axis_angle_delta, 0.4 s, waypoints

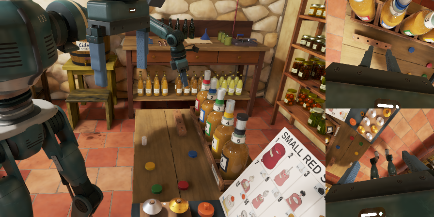R 526 -69 508, 0 0 -100, 0 -100 0, 110. L 361 572 248, 20 18 -96, 63 -78 -1, 33. Base. Camera 813 -419 655, -44 77 -45, 86 51 3

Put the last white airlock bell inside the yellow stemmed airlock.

right position: 0.0 0.0 0.0
left position: -4.1 -12.2 -7.7; rotation: -0.06 -0.03 -1.00 7.0
base: 0.0 0.0 0.0
